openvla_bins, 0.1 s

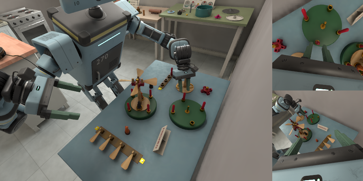R -192 35 452, 84 22 50, 23 67 -70, 110. L 277 -7 806, 16 91 37, -98 20 -6, 32. Base. Camera 700, -10 -71 -70

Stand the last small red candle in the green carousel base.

128 128 128 128 128 128 255 126 110 133 128 128 128 73 128 128 128
